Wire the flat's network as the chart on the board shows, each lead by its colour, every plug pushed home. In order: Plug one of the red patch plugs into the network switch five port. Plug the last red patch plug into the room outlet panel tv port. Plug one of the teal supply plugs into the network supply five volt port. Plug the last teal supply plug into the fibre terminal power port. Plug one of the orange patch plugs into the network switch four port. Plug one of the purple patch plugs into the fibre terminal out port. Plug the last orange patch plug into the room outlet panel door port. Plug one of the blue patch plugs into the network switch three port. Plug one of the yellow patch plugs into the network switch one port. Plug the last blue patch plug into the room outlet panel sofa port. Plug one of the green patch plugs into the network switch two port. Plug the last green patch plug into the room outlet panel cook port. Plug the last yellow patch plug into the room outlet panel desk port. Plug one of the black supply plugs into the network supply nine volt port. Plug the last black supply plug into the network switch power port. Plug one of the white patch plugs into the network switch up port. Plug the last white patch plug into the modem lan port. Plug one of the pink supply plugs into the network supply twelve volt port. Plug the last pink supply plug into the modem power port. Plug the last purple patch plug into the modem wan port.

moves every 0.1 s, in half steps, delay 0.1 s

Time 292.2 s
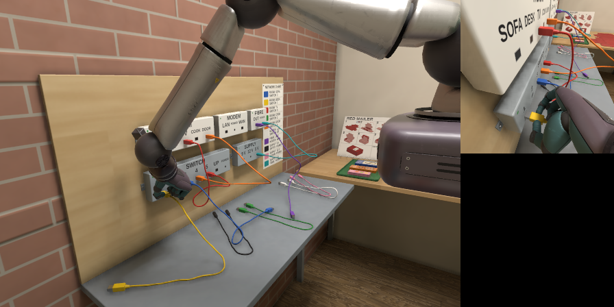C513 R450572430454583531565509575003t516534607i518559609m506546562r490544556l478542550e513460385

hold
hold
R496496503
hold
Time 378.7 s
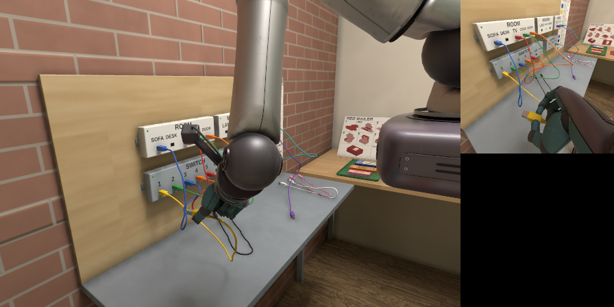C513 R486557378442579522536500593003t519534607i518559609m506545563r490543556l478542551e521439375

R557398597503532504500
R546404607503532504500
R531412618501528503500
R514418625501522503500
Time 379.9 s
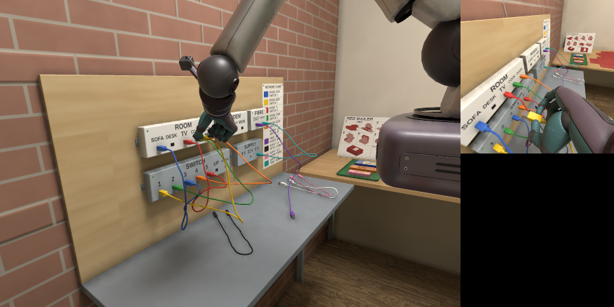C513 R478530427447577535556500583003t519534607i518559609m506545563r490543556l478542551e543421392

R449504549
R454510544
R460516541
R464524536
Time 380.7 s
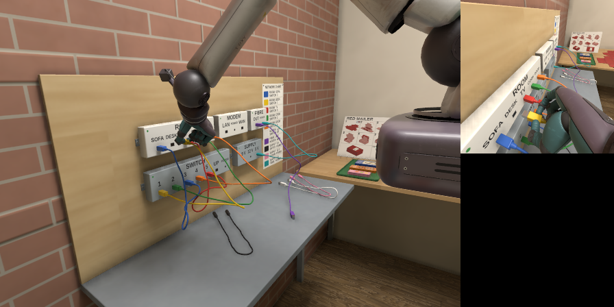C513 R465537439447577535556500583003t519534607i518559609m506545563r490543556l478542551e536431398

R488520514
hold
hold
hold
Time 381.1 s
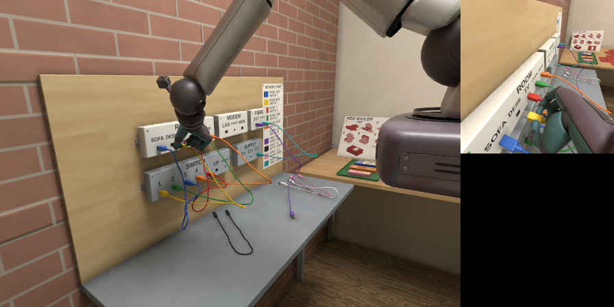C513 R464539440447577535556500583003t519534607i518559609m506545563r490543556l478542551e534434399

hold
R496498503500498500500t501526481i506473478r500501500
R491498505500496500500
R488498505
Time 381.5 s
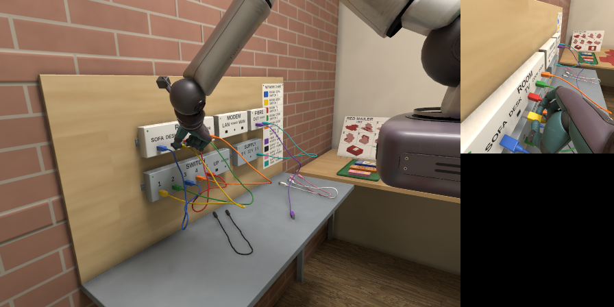C513 R463539441447577535555500583003t518534607i518559609m506545563r490543556l478542551e534434399

R490500506
R494500508496498503500
R496500507493500505500
R502502510488500505500
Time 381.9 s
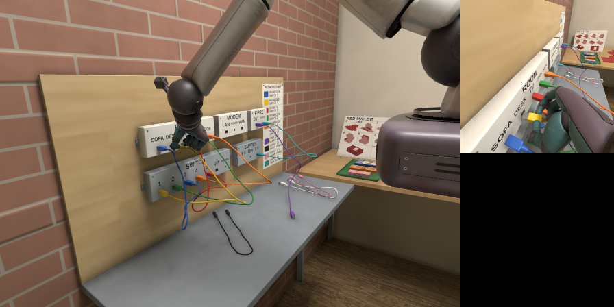C513 R461540442446577533554502584003t517534607i519559610m506545563r490543556l478542551e534435399

R504502511487504503500
R503500508489510495500
R496496503488516488500
R495492497493518483500
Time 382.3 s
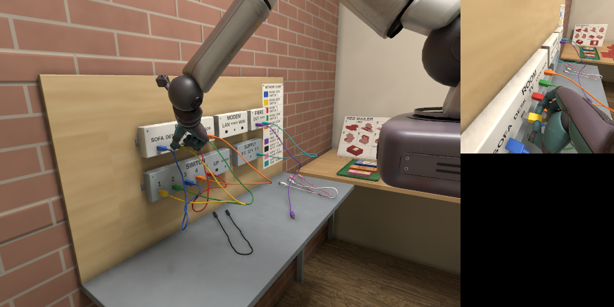C513 R461540442448580531558506582003t516534607i519559610m506545563r490543556l478542551e535435401

R492490494495516482500
R495492493498512486500
hold
hold
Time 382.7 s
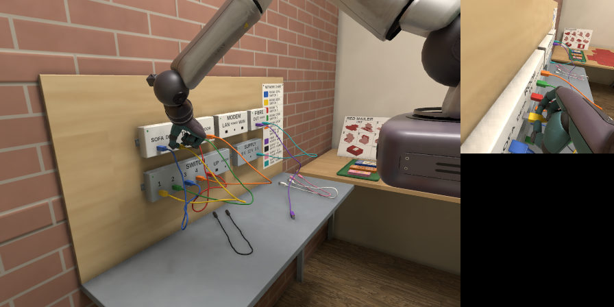C513 R461539442457584533564503577002t515535606i518559610m506545563r490543556l478542551e532437401

Rt505525482i506472476
hold
hold
hold
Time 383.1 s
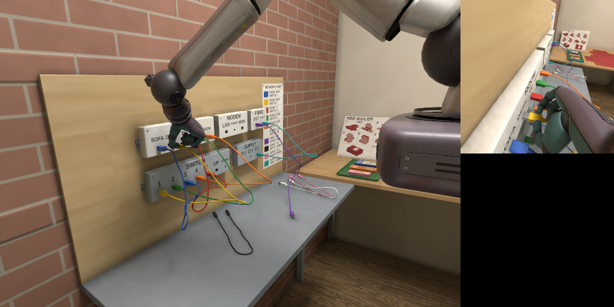C513 R461539442458584533565503576002t515535606i519559610m506545563r490543556l478542551e532438401

hold
hold
hold
hold
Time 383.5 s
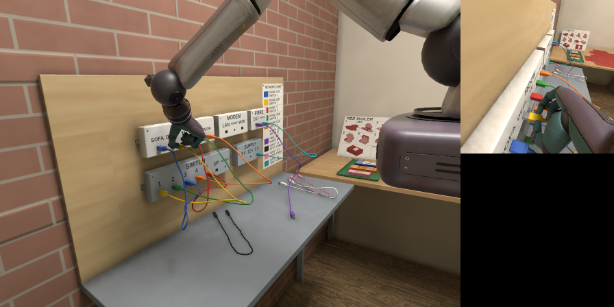C513 R461539442458584533565503576002t515535606i519559610m506545563r490543556l478542551e532438401

hold
R494496499496500498500
R490494502493500496500
R487494503
R487496505
R488498505498500499500
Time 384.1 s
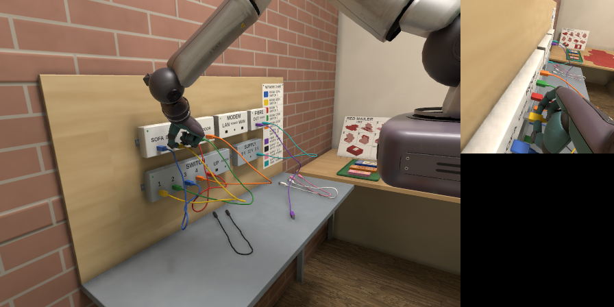C513 R460539442459586531565504576002t515535606i518560610m506545563r490543556l478542551e532438402

Rt507524483
hold
hold
hold
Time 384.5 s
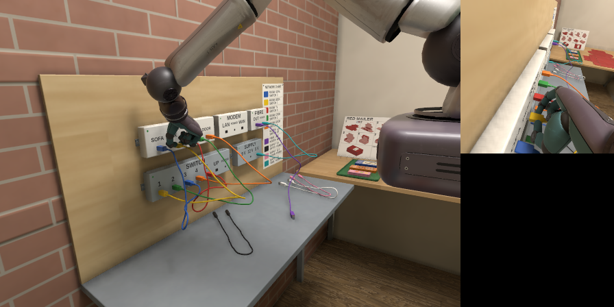C513 R459539443460586531565504576002t515535606i519560610m506545563r490543556l478542551e532439402

hold
hold
hold
hold
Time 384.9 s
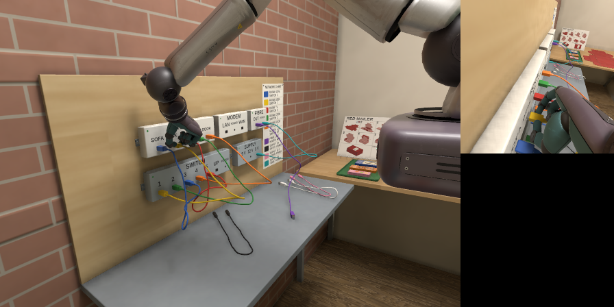C513 R459539442460586531565504576002t516535606i519560610m506545563r490543556l478542551e532439402

hold
hold
Rt506524485i506472478
R502498501t503512494i503485491
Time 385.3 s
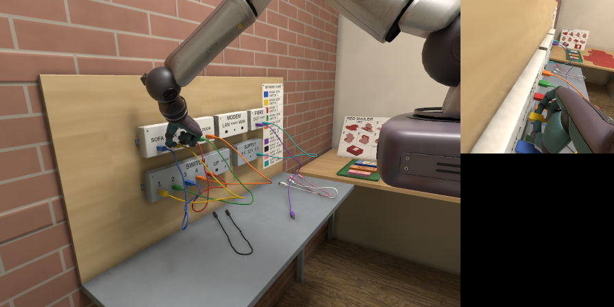C513 R459539442460586531565504576002t516535606i519560610m506545563r490543556l478542551e532439402

Rt500499500i500499500
Rt500498500i501503500
R504500500t500496500i500505500
R505500498502498501500t500491500i499510499m500499503r500498502l500499502
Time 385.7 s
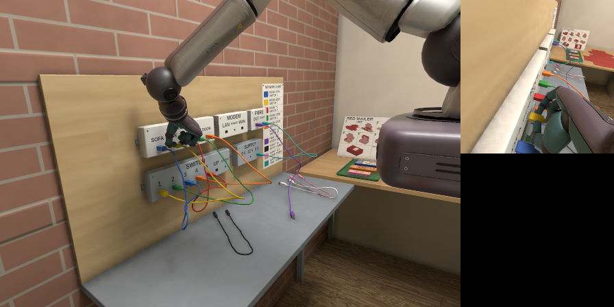C513 R459538443459586531565504576005t515533606i518561610m506545563r490543556l478542551e532439402

R510500494505496503500t501490500i499507498m500499507r500497504
R512502488508496502500t502490501m500498507r500498507l501498505
R519504480508494502500t501489502i499504500m500500506l500499504
R523504476507494504500m500500504r500499503l500500503
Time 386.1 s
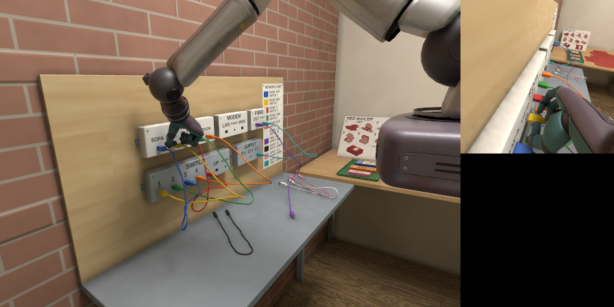C513 R460538443458585532564502577009t518530605i518565607m506543570r490540562l478540555e532437401

R524506474507494504500t498489502i499504501m500501503r500500502l500500502
Ri500500501r500500502
R512502490t499500499i500499500m500500501r500500502l500500502
R506500496502498501500t498503499i500498500r500500502
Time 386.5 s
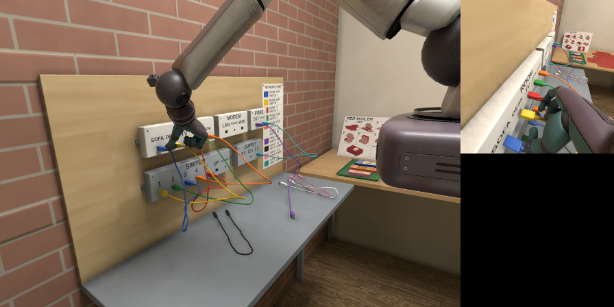C513 R463539439456583534562501578021t518520607i517569608m506544574r490540565l478540558e533436399

R505498498t498504499l501500501
Rt498504500l501499501
Rt499504501
hold
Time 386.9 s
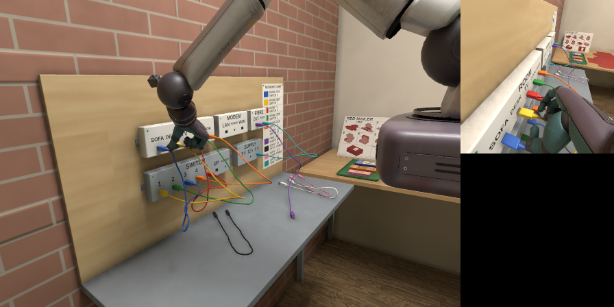C513 R463539439456583534561500579015t517525606i517567608m506543574r490540566l479539559e533435399

hold
hold
R504498502
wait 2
R504500502t501503500i501495500
R503502504
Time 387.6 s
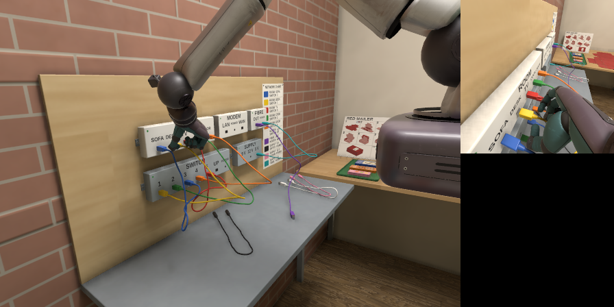C513 R463539439456583534561500579013t517527607i517567608m506543574r490540566l479539560e533435399

Rt501503500i501495500
Rt500503500i500495500
Ri500495500
R504498502t500503500i501495500
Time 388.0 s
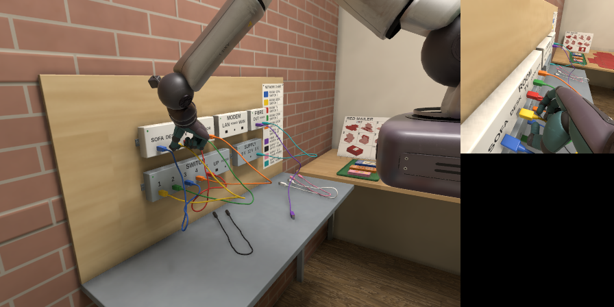C513 R463540440456583534561500579006t518531607i518560608m506543574r490540566l479539560e533436399

R501498503t500503500i501494500
Rt500503500i501495500
Rt500504499i500495499
Ri500499499
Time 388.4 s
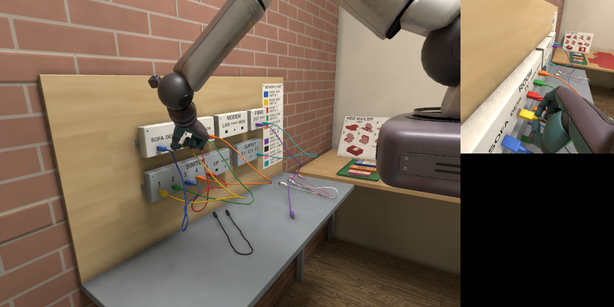C513 R463540440456583534561500579000t517534607i519554609m506543574r490540566l479539560e533436399

Rt501503497i501495497r500500499l500500499
Rt501507496i502492495m500500497r500500497l500500497
Rt501504497i501493496l501500497
R502498501t500505497m500500497r500500497
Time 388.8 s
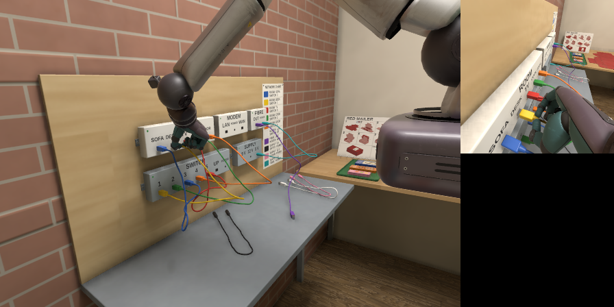C513 R463540440456583534561500579000t518535606i520554608m506543572r490540564l479539558e533436399

Rt500507497i501492496m500500497r500500497l501501498
R502498501t500505498i501494497m500500497r500500497l500500498
R498498504m500500497r500500497l500500498
R493496505t500506497i501492496m500500497r500500497l500500498
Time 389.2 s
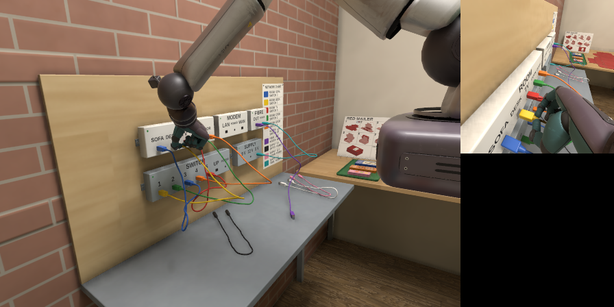C513 R463539440456583534561500579000t517535606i519553608m506543568r490540561l479540555e533436399

R489496508i502493496m500500497l500501498
R483496512t501507497i502492496m500500497r500501498l500501498
R479496516t501508496i502491495r500501498l500501498
R473496518t501509496i501489494m500501498
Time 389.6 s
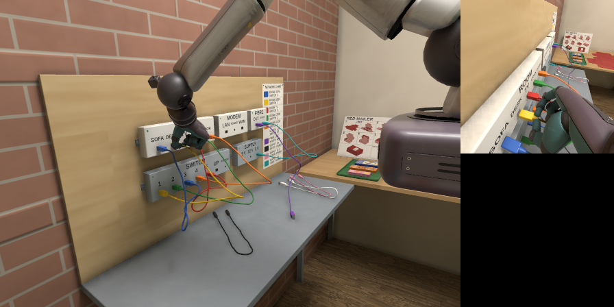C513 R463540441456583534562500578000t518535606i523553608m506544564r490541558l478541552e532437400

R469496518t500511494i498489493r499501499l500501499
R466494519502498501500t501513494i499488493m500501499
Rr500501499
Rr500502499
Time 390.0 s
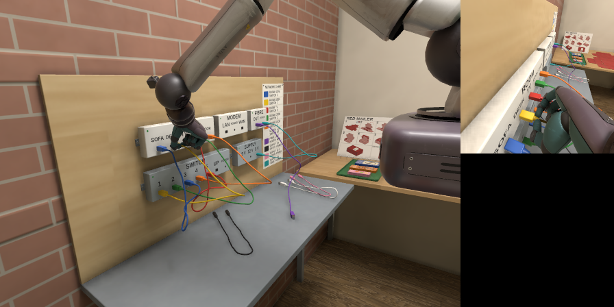C513 R462540441456583535562500578000t516535606i519553607m506545563r490541557l478542551e531438400

hold
hold
hold
R480496513t503511494i502488494
R488496510t503506497i501495497m500500502r500499502l500499501
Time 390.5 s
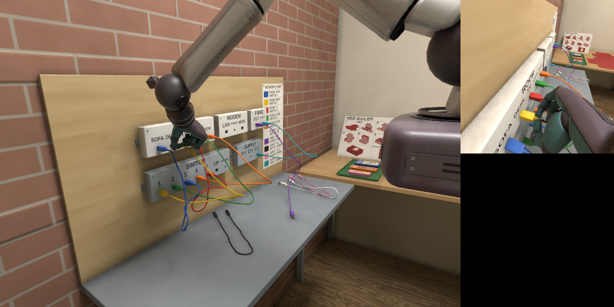C513 R462540441456583535562500578000t516536606i519553607m506545563r490543556l478542551e531438400

R495498506500500500500t502498501i499506500m500499507r500498506l501498505
R503498504t502492502i498513501m500499510r500499506l501497506
R505496503t501490503i498514502r500499504l501499506
R510494503t501489503i498513503m500500505r500500502
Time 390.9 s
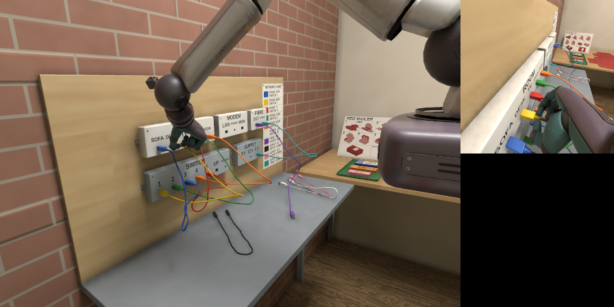C513 R461539441456583535562500579006t517532607i518561606m507543571r490541562l479539556e532437400

R520486492t500497499i499504500r500500502l500500502
R533466478r500500502
R549448464i500498500r500500502l500500501
R570436452
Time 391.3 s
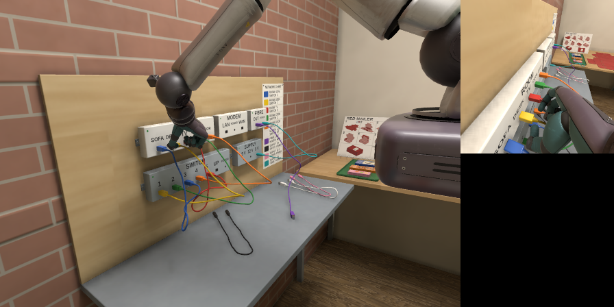C513 R464537440456583535562500578015t517526607i517568607m507543574r490541564l479539559e535433399

R595440447497500496500r500499501
R616450445495500493500r500499501
R631462451491498487500
R638470454490496480500
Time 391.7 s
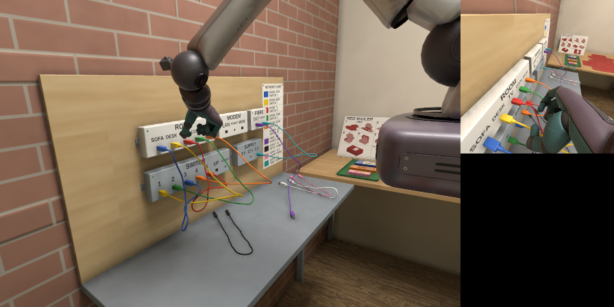C513 R478528432458584534562500579014t517526606i517567608m507543574r490540566l479539560e546421394

R641474458489492472500
R643478463490486466500
R643488477492480462500
R640500491493476461500
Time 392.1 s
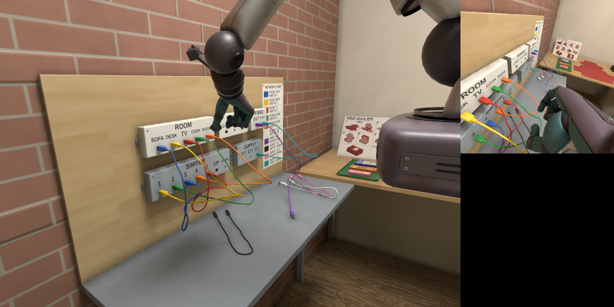C513 R500525425468591527557496582014t517526606i517567608m507543574r490540566l479539560e559411389

R632514512497472461500
R619526530501468462500
R604536542502466463500
R591542551506464465500
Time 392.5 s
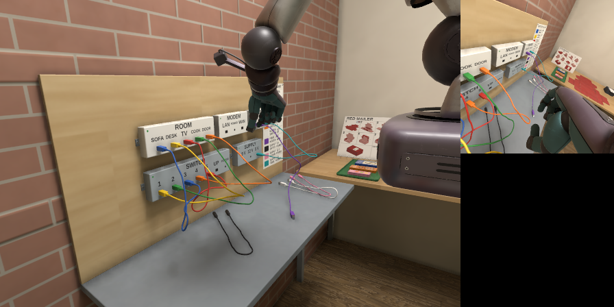C513 R520527427484596522542486590014t517526606i517567608m507543574r490540566l479539560e567408388

R578544554508462466500
R571544555510460467500
R566544552509460469500
R561542552511460470500
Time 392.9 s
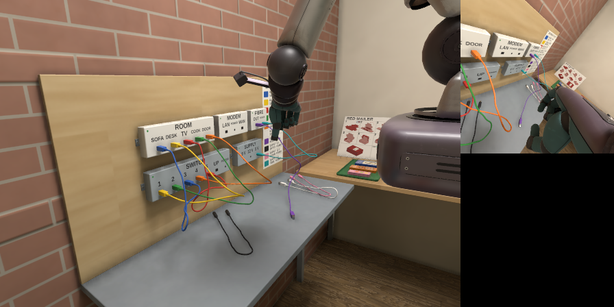C513 R533534435497597524520477595014t517526606i517567608m507543574r490540566l479539560e565410393

R558540549511458472500
R555538547511458472500
R550538544512458475500
R546540543512458475500
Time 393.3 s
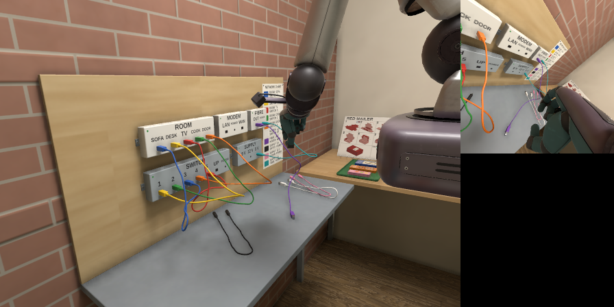C513 R542540443507595530494470595014t517526606i517567608m507543574r490540566l479539560e563414400

R540544542512456475500
R531546542512456475500
R523546540513456478500
R516548539513456478500
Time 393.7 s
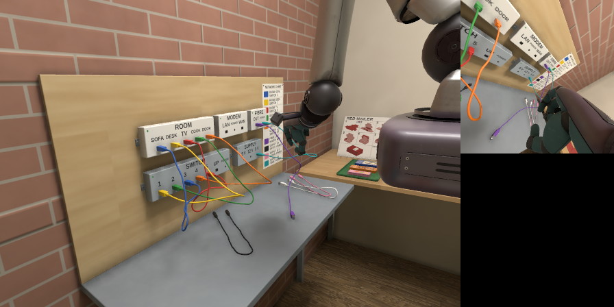C513 R548547451512592538468467589014t517526606i517567608m507543574r490540566l479539560e561422410

R509550536513456478500
R503550535513456478500
R498550532513454478500e488564556
R491550531512454479500
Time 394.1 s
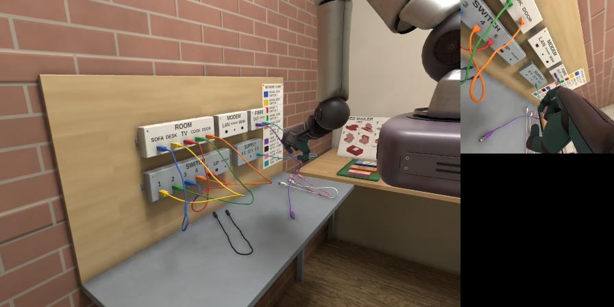C513 R549554457513587547445467576014t517526606i517567608m507543574r490540566l479539560e558431419

R487548527514454480500
R483546525514456480500
R480544522514456480500
R478542523514456480500
